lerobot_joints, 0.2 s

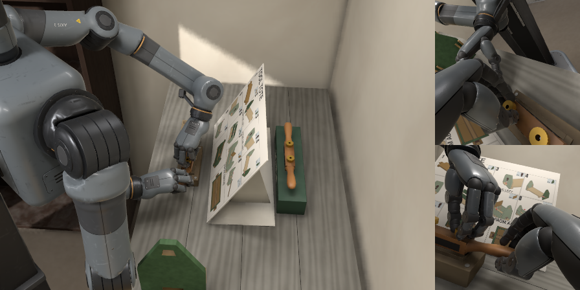R joints -11 12 -61 81 -82 -82 140, 388 -54 65, 69 -7 -72, 51 -66 55, 21, tips 17 28 124, 25 63 125, 6 66 125, -13 41 65. L joints 75 15 -118 46 -36 74 40, 459 -3 76, 0 1 -100, 97 26 0, 13, tips 17 -31 123, 25 -60 124, 6 -61 124, -14 -43 56. Torso joints 801. Base. Camera -188 -747 1063, 53 50 -69, 69 -72 0
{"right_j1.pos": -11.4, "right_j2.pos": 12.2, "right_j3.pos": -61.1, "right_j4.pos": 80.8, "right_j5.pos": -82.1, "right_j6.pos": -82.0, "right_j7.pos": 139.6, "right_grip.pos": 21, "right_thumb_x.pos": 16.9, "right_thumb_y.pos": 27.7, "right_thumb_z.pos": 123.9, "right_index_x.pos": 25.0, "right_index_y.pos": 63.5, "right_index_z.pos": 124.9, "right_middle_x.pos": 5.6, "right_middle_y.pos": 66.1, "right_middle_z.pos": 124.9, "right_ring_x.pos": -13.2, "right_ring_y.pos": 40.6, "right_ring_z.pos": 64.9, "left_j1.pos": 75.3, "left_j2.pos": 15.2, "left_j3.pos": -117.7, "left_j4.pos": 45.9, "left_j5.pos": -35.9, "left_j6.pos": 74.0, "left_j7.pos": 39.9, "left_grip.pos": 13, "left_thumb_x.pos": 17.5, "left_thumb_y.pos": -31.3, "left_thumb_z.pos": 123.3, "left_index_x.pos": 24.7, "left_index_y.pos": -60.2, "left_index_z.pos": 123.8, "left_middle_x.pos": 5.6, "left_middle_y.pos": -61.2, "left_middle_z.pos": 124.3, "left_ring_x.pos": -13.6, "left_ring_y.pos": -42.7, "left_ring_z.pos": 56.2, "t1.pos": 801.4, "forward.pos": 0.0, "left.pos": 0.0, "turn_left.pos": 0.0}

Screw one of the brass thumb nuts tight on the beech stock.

{"right_j1.pos": -11.5, "right_j2.pos": 12.3, "right_j3.pos": -61.1, "right_j4.pos": 80.8, "right_j5.pos": -82.1, "right_j6.pos": -82.0, "right_j7.pos": 139.6, "right_grip.pos": 19, "right_thumb_x.pos": 17.2, "right_thumb_y.pos": 29.6, "right_thumb_z.pos": 123.4, "right_index_x.pos": 24.9, "right_index_y.pos": 63.3, "right_index_z.pos": 124.9, "right_middle_x.pos": 5.6, "right_middle_y.pos": 64.5, "right_middle_z.pos": 124.4, "right_ring_x.pos": -13.2, "right_ring_y.pos": 40.6, "right_ring_z.pos": 64.3, "left_j1.pos": 77.0, "left_j2.pos": 4.6, "left_j3.pos": -122.4, "left_j4.pos": 35.1, "left_j5.pos": -43.0, "left_j6.pos": 86.0, "left_j7.pos": 19.8, "left_grip.pos": 0, "left_thumb_x.pos": 17.6, "left_thumb_y.pos": -45.4, "left_thumb_z.pos": 119.3, "left_index_x.pos": 24.7, "left_index_y.pos": -54.6, "left_index_z.pos": 122.0, "left_middle_x.pos": 5.6, "left_middle_y.pos": -54.4, "left_middle_z.pos": 121.9, "left_ring_x.pos": -13.4, "left_ring_y.pos": -42.4, "left_ring_z.pos": 56.8, "t1.pos": 801.3, "forward.pos": 0.0, "left.pos": 0.0, "turn_left.pos": 0.0}
